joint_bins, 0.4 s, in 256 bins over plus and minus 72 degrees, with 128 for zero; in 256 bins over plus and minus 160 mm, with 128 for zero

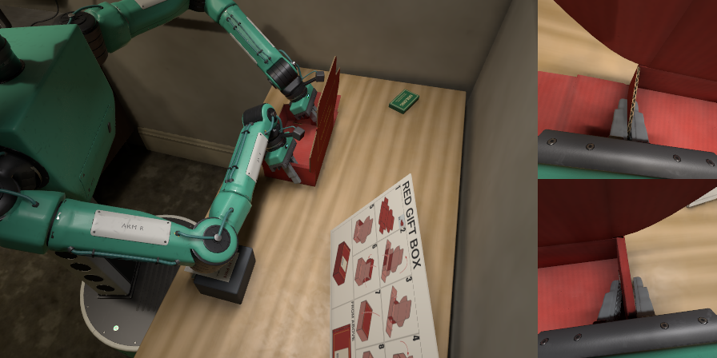R joints 61 0 -82 81 30 -103 88, 607 75 33, 45 -27 -85, -27 -95 16, 18. L joints 81 54 -107 97 53 -39 49, 684 299 25, 55 -15 -82, -26 -97 0, 2. Torso joints 611. Base. Camera 618 -581 905, -9 59 -80, 100 3 -8

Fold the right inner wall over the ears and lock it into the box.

127 127 127 126 127 129 128 35 128 128 128 127 129 128 127 0 127 128 128 128
